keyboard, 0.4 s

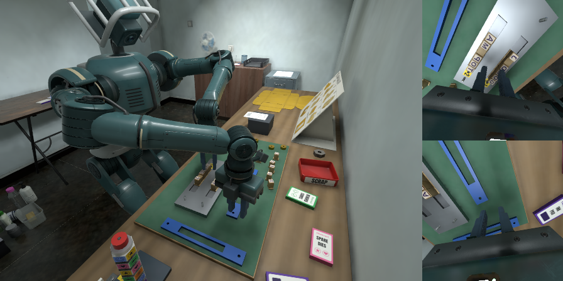R 60 434 371, 2 100 0, 80 -1 -60, 26. L -17 433 563, 0 100 -1, -100 0 5, 26. Base. Camera 511, -1 51 86, 100 2 0

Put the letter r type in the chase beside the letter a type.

R> d72 f4 w84 i1 e29 l2 L> d75 w72 q42
